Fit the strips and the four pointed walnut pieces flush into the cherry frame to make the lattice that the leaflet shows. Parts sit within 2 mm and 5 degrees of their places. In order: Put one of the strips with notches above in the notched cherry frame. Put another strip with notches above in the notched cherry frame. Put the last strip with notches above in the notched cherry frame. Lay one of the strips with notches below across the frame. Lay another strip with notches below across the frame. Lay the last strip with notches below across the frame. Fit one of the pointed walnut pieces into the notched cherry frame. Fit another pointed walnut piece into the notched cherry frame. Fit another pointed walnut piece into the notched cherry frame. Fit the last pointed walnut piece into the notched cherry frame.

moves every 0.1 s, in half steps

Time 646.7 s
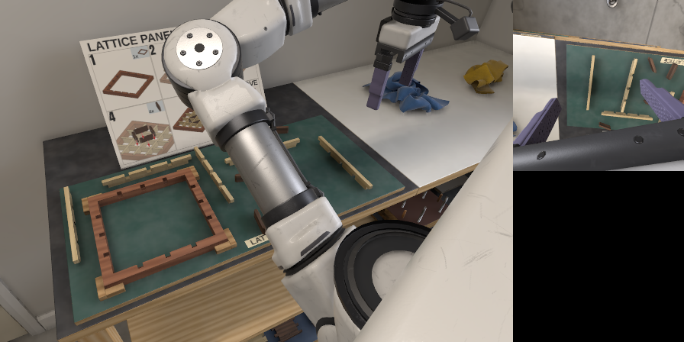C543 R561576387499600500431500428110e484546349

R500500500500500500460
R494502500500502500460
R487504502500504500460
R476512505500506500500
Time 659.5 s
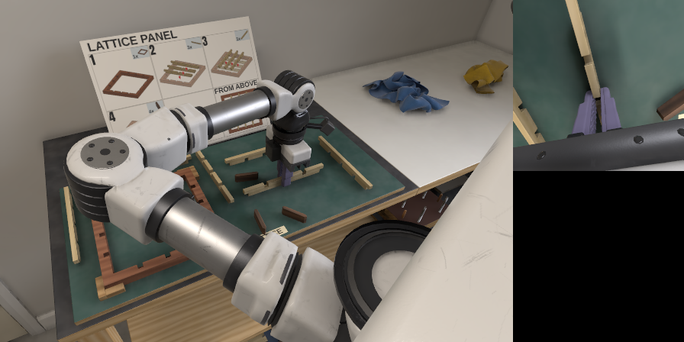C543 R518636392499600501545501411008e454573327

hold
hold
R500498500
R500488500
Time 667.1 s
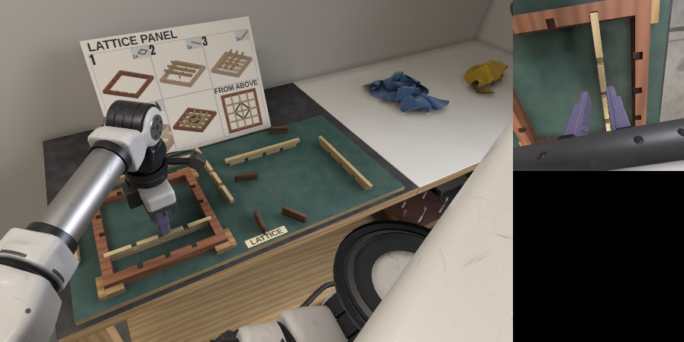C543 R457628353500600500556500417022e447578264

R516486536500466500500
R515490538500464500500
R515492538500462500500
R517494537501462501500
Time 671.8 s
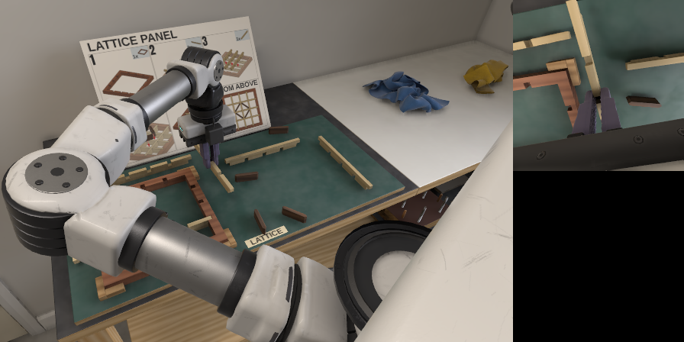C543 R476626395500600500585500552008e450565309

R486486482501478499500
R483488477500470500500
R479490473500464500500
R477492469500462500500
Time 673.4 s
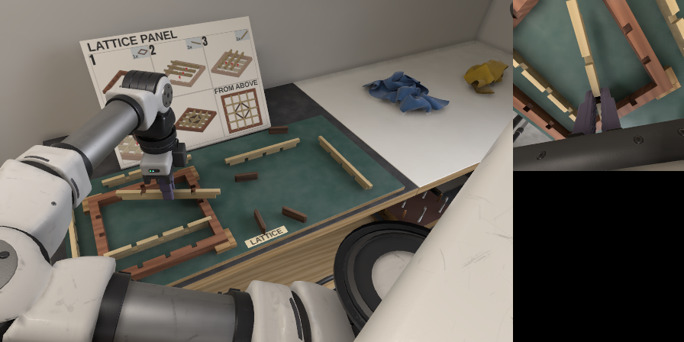C543 R457626370500600500492500600008e448562281

R477508469500462500500
R477510469500462500500
R477508471500464500500
R480506474500468500500
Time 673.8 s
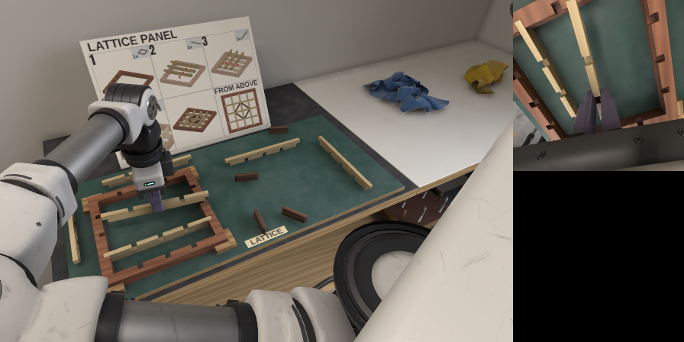C543 R452628363500600500465500594008e449561274

R485504481500476500500
R491504486500486500500
R495502493500494500500
R499500499500498500500
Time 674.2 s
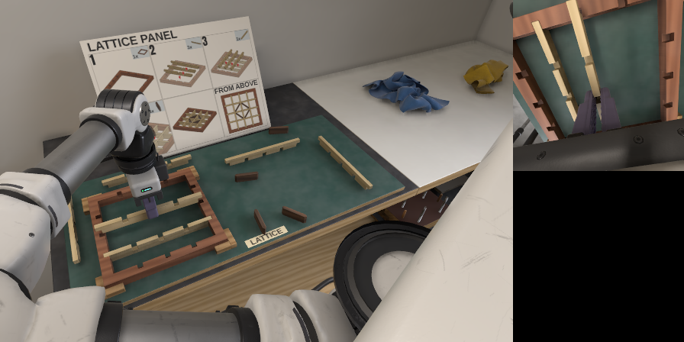C543 R450629361500600500456500590008e450560271

hold
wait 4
R501504501500498500500
R503508503
R503512503
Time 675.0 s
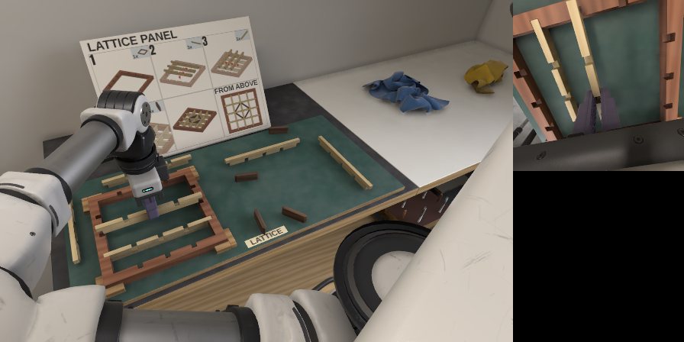C543 R451629361500600500455500589008e450560271

R501512501
R500512500
R500512500
hold
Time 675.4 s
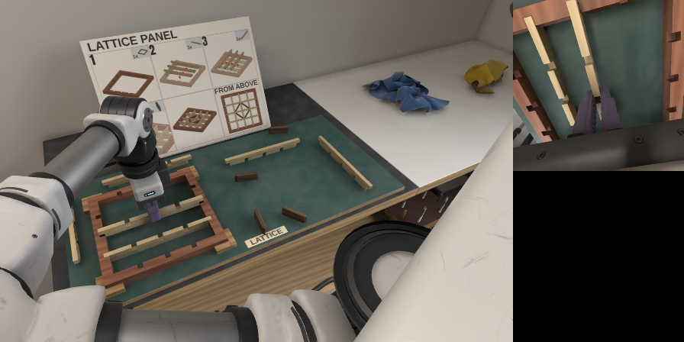C543 R451632361500600500455500589008e449561271

hold
hold
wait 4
R500504500
R499506499
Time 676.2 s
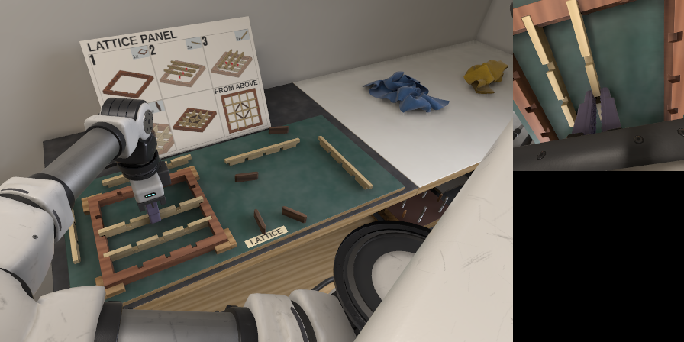C543 R451633361500600500455500589008e449562271

R500508500
R500510500
R500512500
R500512500
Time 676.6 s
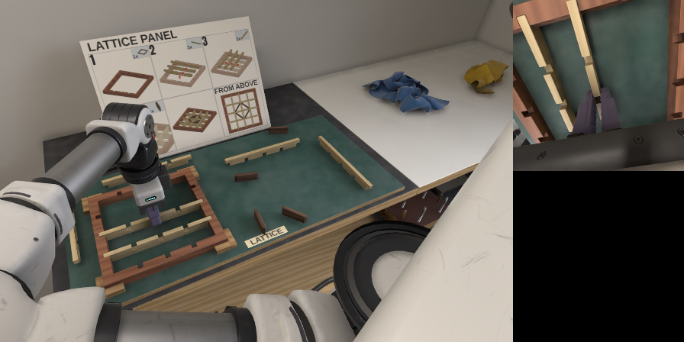C543 R451635361500600500455500589008e449562272

R501508499
hold
hold
R500504500499500499510
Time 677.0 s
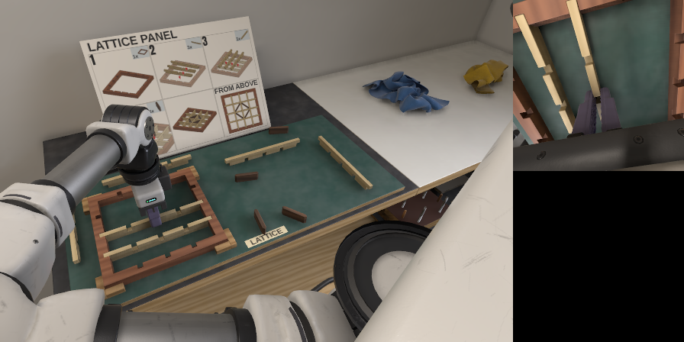C543 R451635361500600500455499589008e449563271

R500504500499500499508
R500504500500500500500
hold
hold
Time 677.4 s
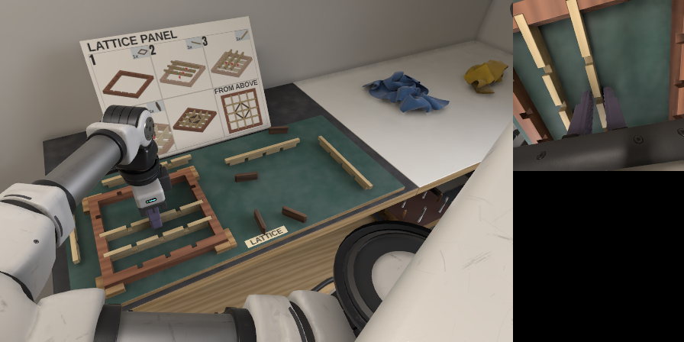C543 R451636361500600500455500589016e449563271

R500500500
R500496500
R500478500
R500462503500500500506
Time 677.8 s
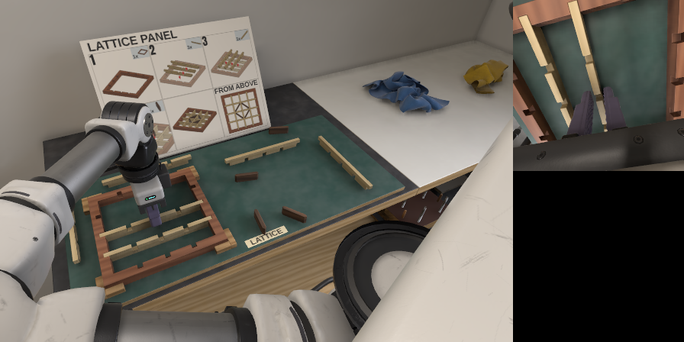C543 R451633361500600500455500589016e449562271

R497460516
R489468533
R480476558
R475484578500498500500
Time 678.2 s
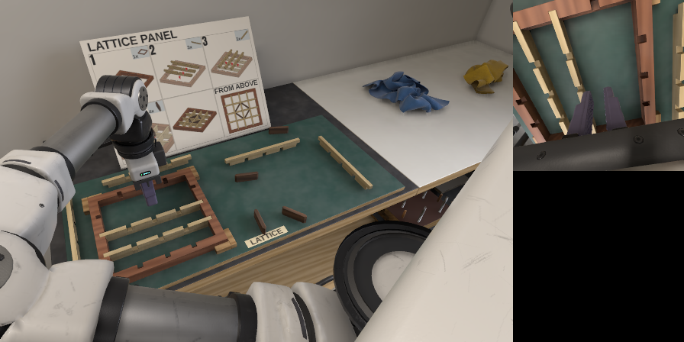C543 R448626370500600500455500589016e449560278

R472494591
R471502595500498500500
R470508592
R473510583
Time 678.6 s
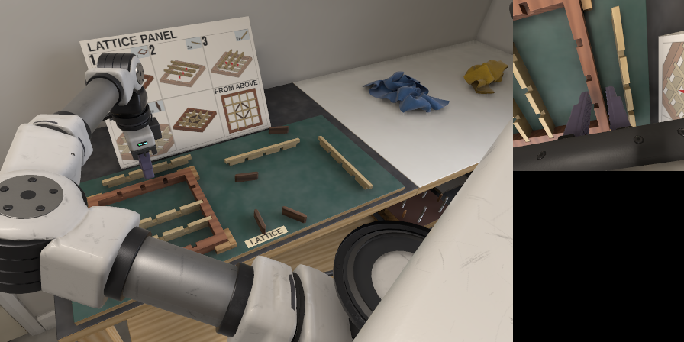C543 R442626388501600500453500589022e448563298

R480510563501498501500
R486508542
R492502520
R497500506
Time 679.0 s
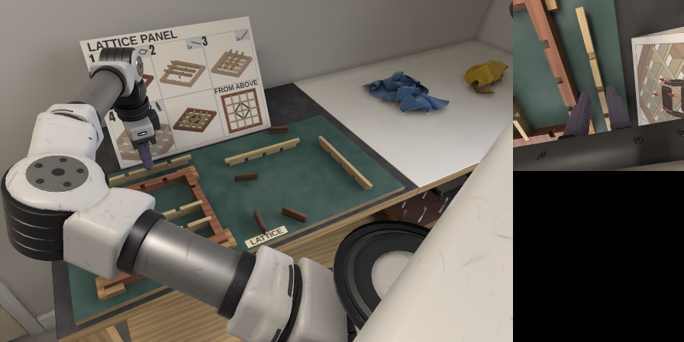C543 R439627398500600500453500588022e449565308

hold
hold
hold
R500516503
R500532503
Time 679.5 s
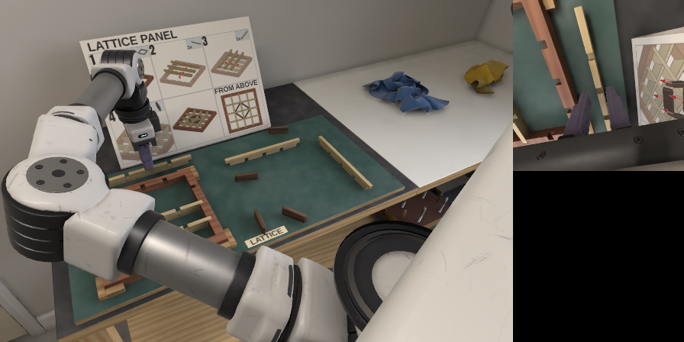C543 R439629398500600500453500588022e449566308

R500538503
R500530500
R500516500
hold
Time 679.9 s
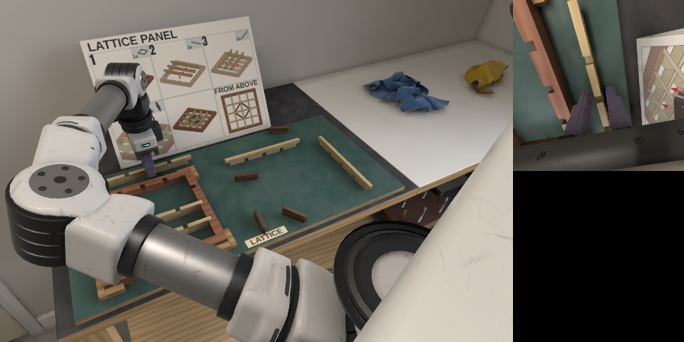C543 R439635399500600500453500588022e448569309

hold
R500500500500500500478
hold
hold
hold
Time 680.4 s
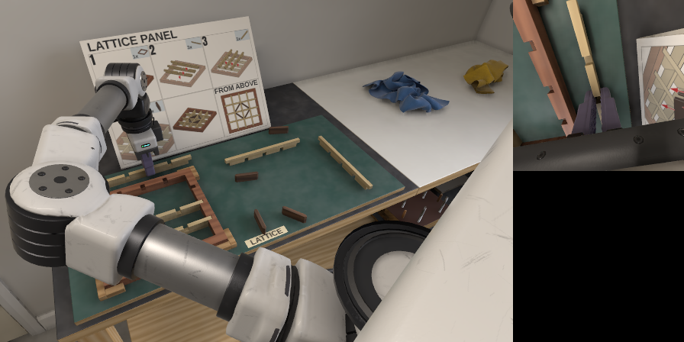C543 R439635399500600500453500588008e448569309

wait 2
R500498500
R500490500
R500478500
R500464500
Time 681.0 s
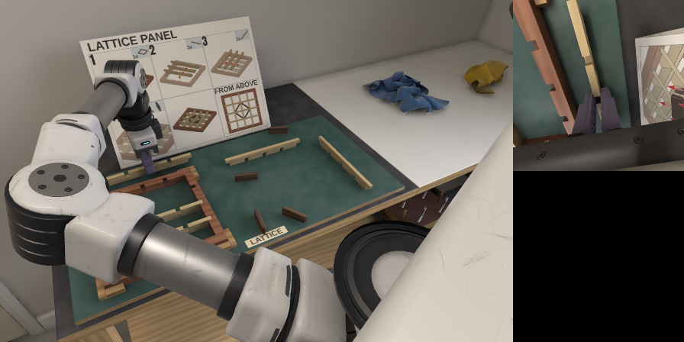C543 R439634399500600500453500588008e449568309

R501456499
R503462484
R508474467e496488466
R511486443
